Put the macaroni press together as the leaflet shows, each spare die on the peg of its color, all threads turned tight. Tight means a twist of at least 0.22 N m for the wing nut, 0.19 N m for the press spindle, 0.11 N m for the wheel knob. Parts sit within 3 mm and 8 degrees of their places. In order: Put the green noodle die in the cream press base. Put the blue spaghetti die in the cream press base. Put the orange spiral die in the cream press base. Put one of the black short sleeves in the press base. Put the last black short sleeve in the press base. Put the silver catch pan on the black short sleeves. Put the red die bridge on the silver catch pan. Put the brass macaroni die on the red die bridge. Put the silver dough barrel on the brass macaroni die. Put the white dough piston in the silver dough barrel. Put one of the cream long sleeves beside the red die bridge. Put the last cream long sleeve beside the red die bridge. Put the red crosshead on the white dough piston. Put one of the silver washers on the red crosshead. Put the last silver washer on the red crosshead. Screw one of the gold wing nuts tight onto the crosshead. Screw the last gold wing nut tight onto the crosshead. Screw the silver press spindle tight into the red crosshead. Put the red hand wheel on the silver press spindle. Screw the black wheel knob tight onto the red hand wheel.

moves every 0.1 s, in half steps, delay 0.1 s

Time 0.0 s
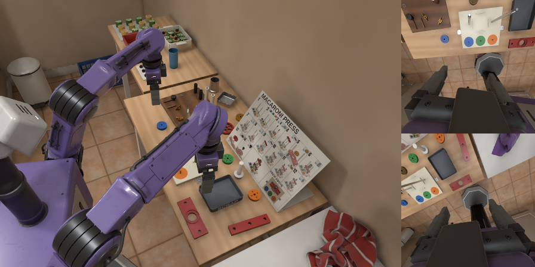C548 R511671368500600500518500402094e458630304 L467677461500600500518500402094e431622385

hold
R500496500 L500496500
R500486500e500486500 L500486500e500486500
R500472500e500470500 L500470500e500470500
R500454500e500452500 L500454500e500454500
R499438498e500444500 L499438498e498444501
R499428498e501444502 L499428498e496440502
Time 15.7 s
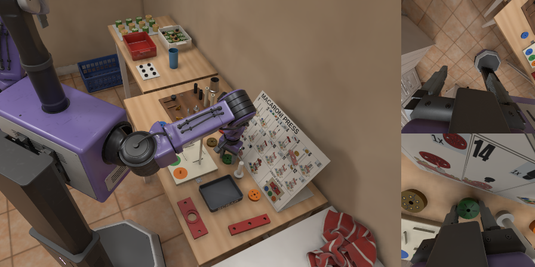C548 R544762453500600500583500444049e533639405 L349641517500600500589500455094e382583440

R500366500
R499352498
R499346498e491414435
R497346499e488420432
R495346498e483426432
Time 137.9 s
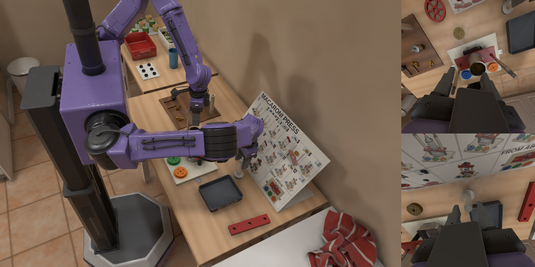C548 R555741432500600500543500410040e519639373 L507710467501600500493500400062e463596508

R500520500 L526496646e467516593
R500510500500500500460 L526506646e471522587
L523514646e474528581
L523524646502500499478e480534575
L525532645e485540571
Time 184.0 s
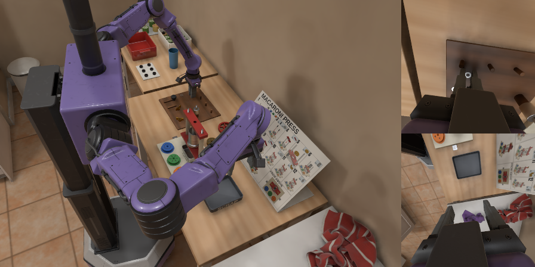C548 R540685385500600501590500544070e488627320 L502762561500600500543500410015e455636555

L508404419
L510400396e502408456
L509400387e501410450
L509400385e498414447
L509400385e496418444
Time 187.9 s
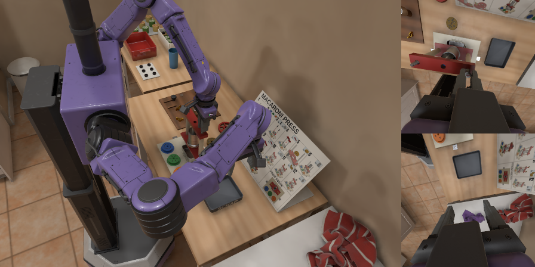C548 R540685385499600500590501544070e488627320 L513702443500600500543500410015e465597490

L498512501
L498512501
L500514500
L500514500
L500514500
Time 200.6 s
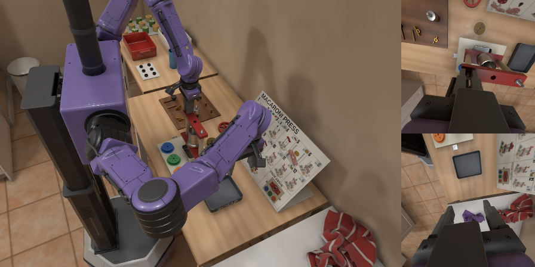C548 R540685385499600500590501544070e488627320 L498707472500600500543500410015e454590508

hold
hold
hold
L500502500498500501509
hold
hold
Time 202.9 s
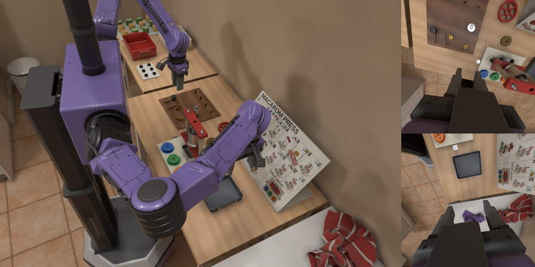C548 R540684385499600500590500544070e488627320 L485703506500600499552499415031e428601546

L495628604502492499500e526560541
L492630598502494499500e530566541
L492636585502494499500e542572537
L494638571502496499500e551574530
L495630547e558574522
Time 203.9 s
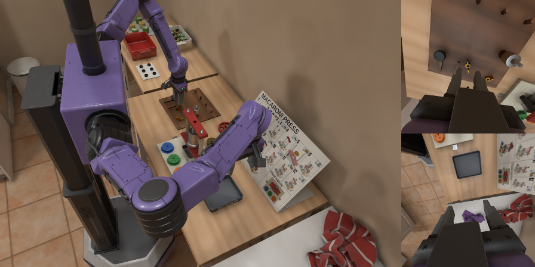C548 R540685385499600500590501544070e488627320 L484748532500600500558500418031e442624558

hold
hold
hold
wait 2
L499522498
L501544497
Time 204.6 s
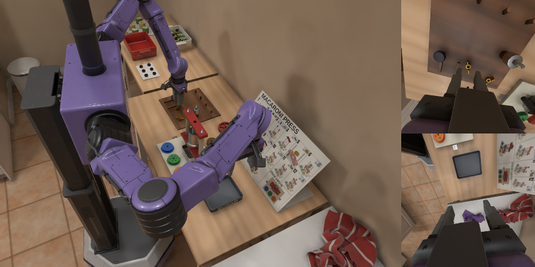C548 R540685385499600500590501544070e488627320 L484748533500600500558500418031e442625558

L501556497501500502500
L499552498
L500542500e524530499
L497534499e514526502
L500522500
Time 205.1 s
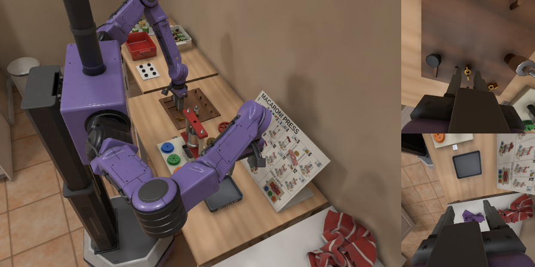C548 R541685385499600500590501544070e488627320 L484757532499600500558501418031e449630557

hold
hold
hold
L500500500500500500469
hold
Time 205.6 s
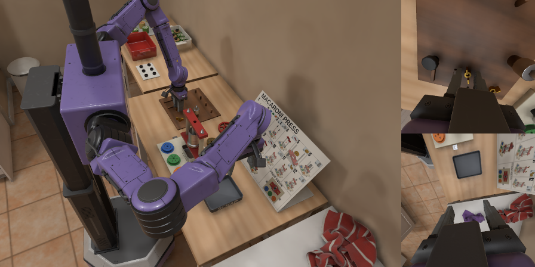C548 R540685385499600500590501544070e488627320 L484760532499600500558501418031e450632557

hold
hold
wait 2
L499470498
L503438496500498500500
L510402484500494500500e458434497
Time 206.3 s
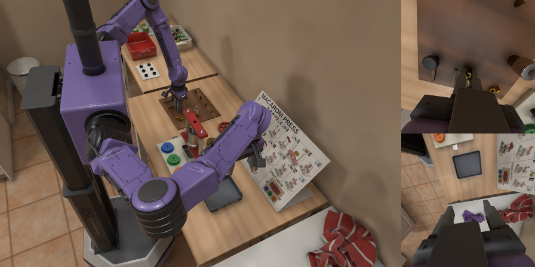C548 R540685385499600500590501544070e488627320 L484758532500600500558500418014e449632557

L519384468500488500500e459426490
L532382445500478500500e480426474
L544388428500472500500e504430460
L554398414500466500500e527434448
L560406406500462500500e537440441
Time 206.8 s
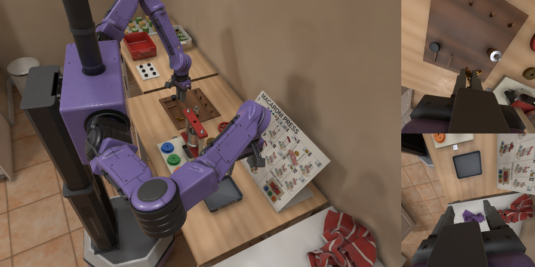C548 R540685385499600500590501544070e488627320 L489737524500600500567500425014e444619554

L562412403498460501500e543444435
L561414399498460501500e541448432
L560416397498460501500e539452428
L557418392500458500500e538454424
L552424388500456500500
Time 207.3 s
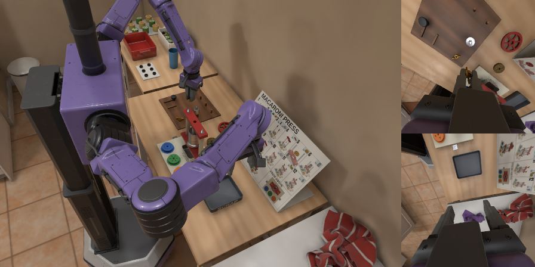C548 R540685385499600500590501544070e488627320 L501720506500600501584501445014e451607542

L547428381500456500500
L542434375497456499500e534462408
L534440370497454499500e530466406
L525448366497452499500e526472401
L519454362500452500500e523474396
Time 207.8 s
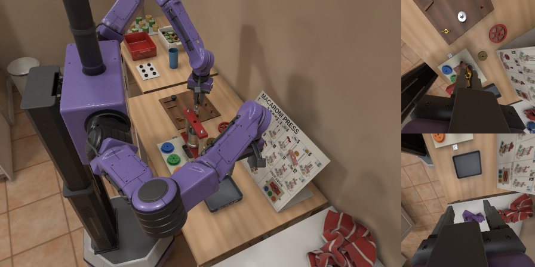C548 R540685385499600500590501544070e488627320 L510707482500600500596501473014e458599524

L514460360500452500500e518478392
L510464358500452500500e516484391
L506468359497452499500e506484380
L506472367497454499500e498486377
L505486392497462499500
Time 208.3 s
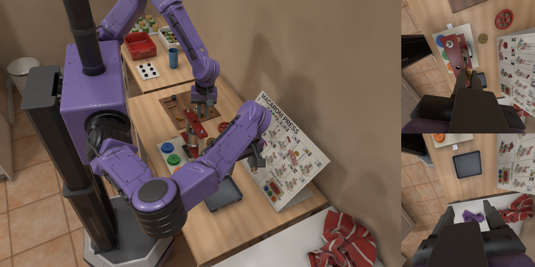C548 R540685385499600500590501544070e488627320 L512699456499600501600501505014e462595503

L504504419500474500500
L501512454500484500500
hold
hold
L500500500
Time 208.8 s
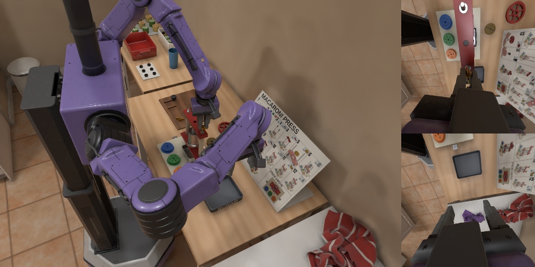C548 R540685385499600500590501544070e488627320 L513699443499600500598501520014e462595488

hold
hold
hold
hold
hold
hold
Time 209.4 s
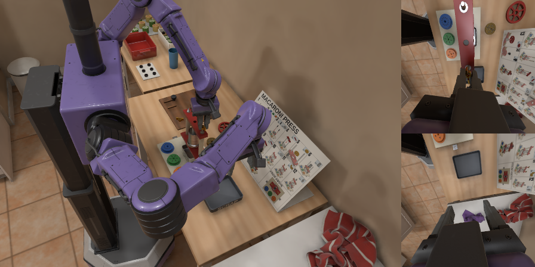C548 R540685385499600500590501544070e488627320 L513699443499600500598501520014e462595488

L499502503499502498500
hold
L499506503
L499508503
L499512503
L501514502
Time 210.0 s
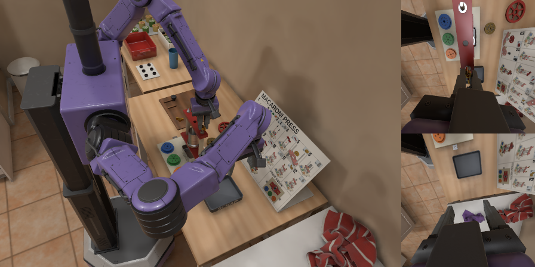C548 R540685385499600500590501544070e488627320 L513700443500600500598500520014e462595488

L500514500
L500514500
L500516500
L500516500
hold
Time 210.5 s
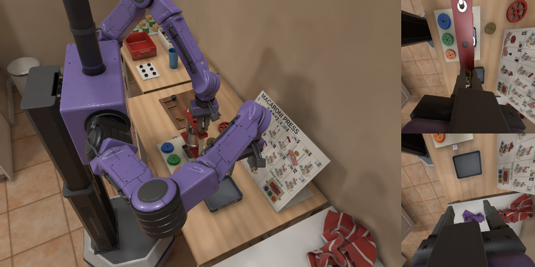C548 R540685385499600500590501544070e488627320 L513702443500600500598500520014e463596487

hold
hold
hold
L501502502500548500500e516512528
L501502502500596500500
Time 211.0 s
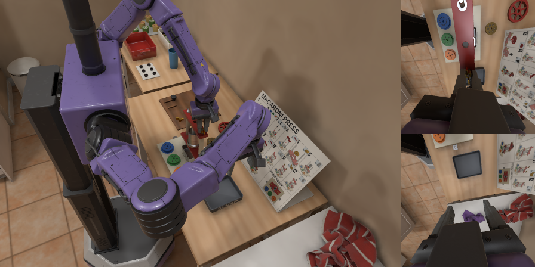C548 R540685385499600500590501544070e488627320 L512704443500600500598500519014e464596487

L503502501498638501500
L503502501498654501500e545542574
L501502502498660501500
L500502500500662500500e545554574
L500502500500662500500
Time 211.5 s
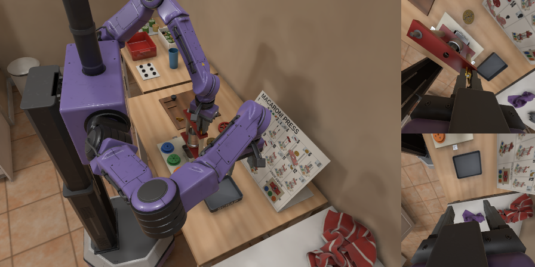C548 R540684385499600500590500544070e488627320 L513704443500600500577500436014e470601497

L500502500501662502500e539564563
L500502500501662502500
L500502500501662502500e534568552
L501502502500662500500
L501502502500664500500e527570544
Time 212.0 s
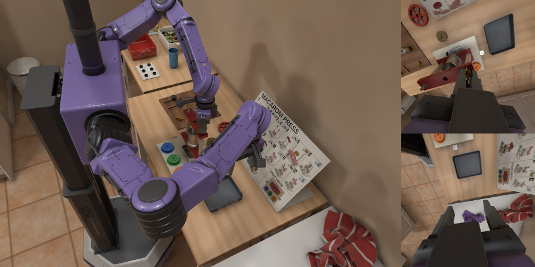C548 R540685385499600500590501544070e488627320 L513704443500600500481500402014e477612509

L501502502500664500500
L501502502500664500500e522570534
L501502502500662500500e520570530
L501502502502662499500
L501502502502662499500e516572523
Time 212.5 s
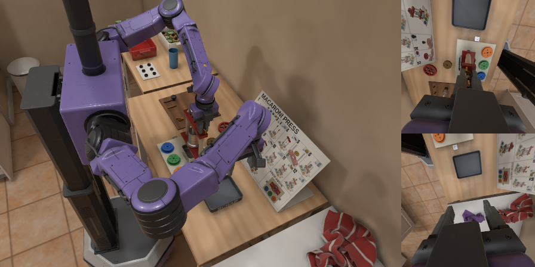C548 R540684385499600500590500544070e488627320 L512704443500600500404500470014e481625517

L501502502500662500500
L501502502500662500500e510568520
L501502502500662500500e508568516
L501502502500662500500
L502502504500662500500e505566511
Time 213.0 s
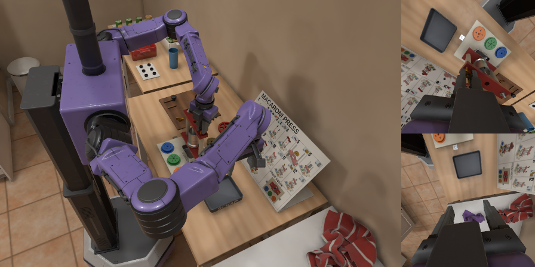C548 R540685385499600500590500544070e488627320 L512704443500600500428500570014e484638521

L502502504500662500500
L502502504500662500500e504570507
L502502504500662500500
L502502504500662500500e500570500
L501502502500662500500
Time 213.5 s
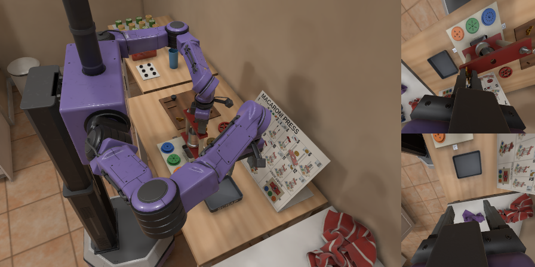C548 R540685385499600500590500544070e488627320 L512704443500600500527500596014e485650522

L503502501500662500500e497566495
L503502501500662500500
L503502501500662500500e495566489
L503502501500662500500
L503502501500654500500e493564486
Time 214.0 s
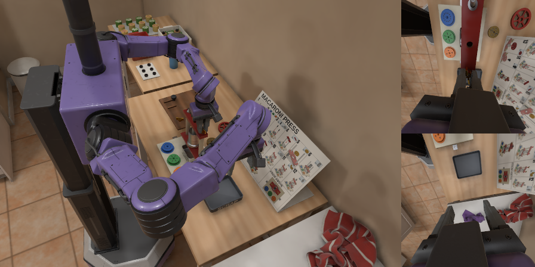C548 R540684385499600500590500544070e488627320 L512704443500600500598500522014e484661521

L503502501500616500500
hold
hold
hold
hold
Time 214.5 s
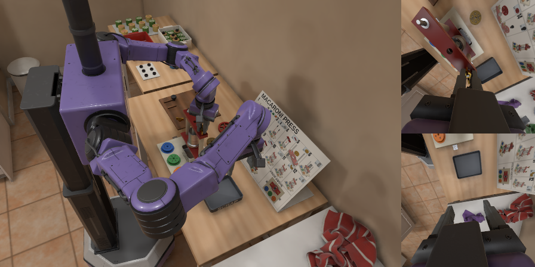C548 R540684385499600500590500544070e488627320 L512704443500600500593500463014e483670519

hold
L501500502500500500500
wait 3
L501502502500452500532
L501502502500406500500e504466512
L500502500500364500500
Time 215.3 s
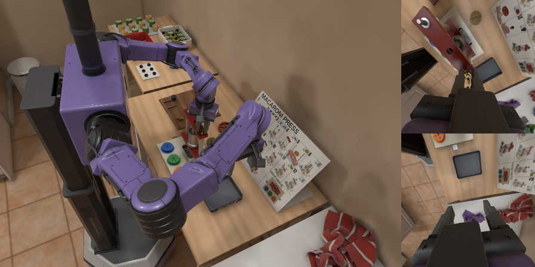C548 R540685385499600500590501544070e488627320 L513705443500600500595500469035e483669519

L500500500500348500500e505448513
L499500498500344500500
L497500499500344500500e503446510
L497500499500342500500
L500500500499342498500e503440505
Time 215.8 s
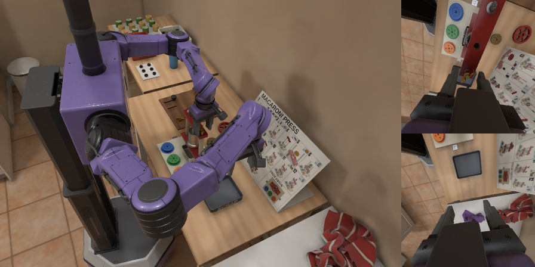C548 R540685385499600500590501544070e488627320 L513705443500600500578500563046e484659522

L500498500499342498500
L500498500500342500500e498438501
L500498500500342500500e498438496
L500500500500342500500
L500500500500342500500e496442493
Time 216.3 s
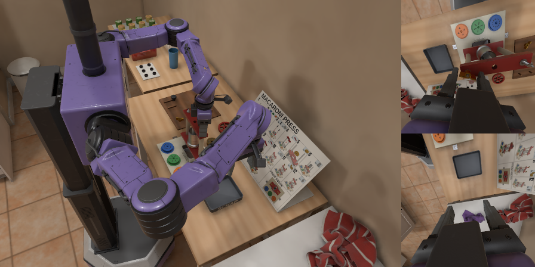C548 R540685385499600500590501544070e488628320 L512705443501600500494500600046e485647522

L500500500500342500500
L500500500500342500500e494442488
L500498500500344500500
L500498500500344500500e491440482
L500498500500342500500
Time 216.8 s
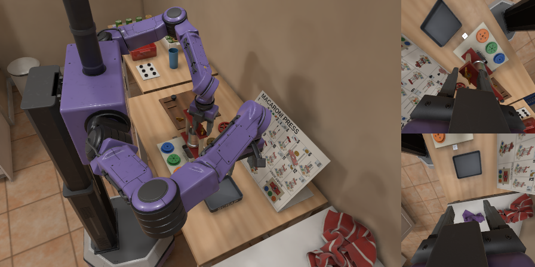C548 R540685385499600500590501544070e488627320 L513705443500600501407500535046e484635520

L500500500500342500500e486440478
L500500500500342500500
L500500500500342500500e483440471
L501498502500342500500
L501498502500342500500e478440466
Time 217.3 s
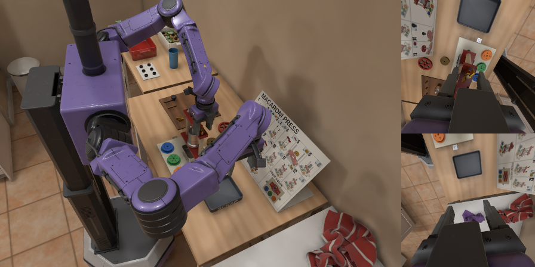C548 R540685385499600500590501544070e488627320 L513705443500600501416500445046e481623515

L501500502500342500500
L500500500500342500500e474442459
L500500500500342500500
L500498500500344500500e470444450
L501500502500344500500
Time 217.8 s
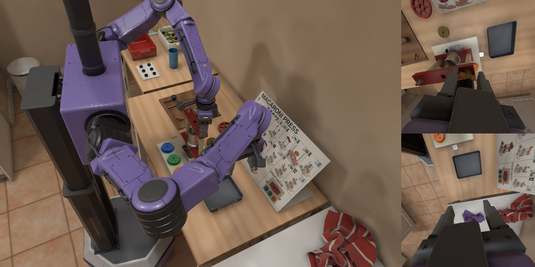C548 R540685385499600500590501544070e488627320 L513705443499600500506500400046e476611507

L501500502500344500500e464450444
L501500502500350500500
L501498502499388498500
hold
hold
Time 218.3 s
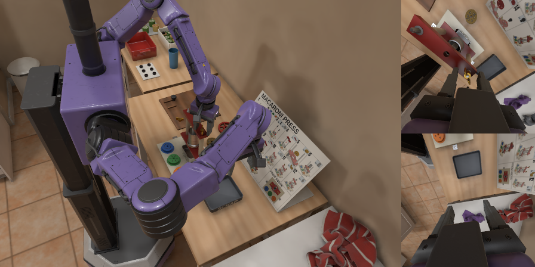C548 R540685385499600500590501544070e488627320 L513705443499600499590500456046e470601496

L498500501500492500500
hold
hold
hold
L500500500500548500460e517516525
L500500500500594500460
